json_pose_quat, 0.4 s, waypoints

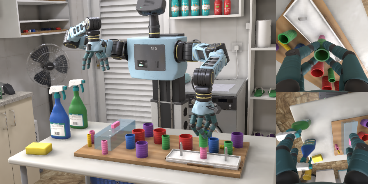R 373 -171 1168, 0 0 -100, 0 100 0, 112, tips 19 -66 131, 19 66 131, -19 66 131, -19 -66 131. L 553 488 964, -3 -2 -100, 87 -50 -1, 4, tips 20 9 130, 19 -11 130, -19 -14 130, -19 13 130. Base. Camera 1773 978 1414, -82 -53 -21, -53 85 -4
{"right": {"position": [0.373, -0.171, 1.168], "rotation": [0.001, 0.000, -1.000, 0.000], "gripper": 0.112, "thumb": [0.019, -0.066, 0.131], "index": [0.019, 0.066, 0.131], "middle": [-0.019, 0.066, 0.131], "ring": [-0.019, -0.066, 0.131]}, "left": {"position": [0.553, 0.488, 0.964], "rotation": [0.002, 0.865, 0.501, -0.016], "gripper": 0.004, "thumb": [0.020, 0.009, 0.130], "index": [0.019, -0.011, 0.130], "middle": [-0.019, -0.014, 0.130], "ring": [-0.019, 0.013, 0.130]}, "base": [0.000, 0.000, 0.000]}

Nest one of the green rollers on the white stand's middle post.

{"left": {"position": [0.553, 0.486, 0.917], "rotation": [0.001, 0.866, 0.500, -0.016], "gripper": 0.000, "thumb": [0.019, 0.005, 0.128], "index": [0.019, -0.003, 0.127], "middle": [-0.019, -0.006, 0.127], "ring": [-0.019, 0.004, 0.126]}}
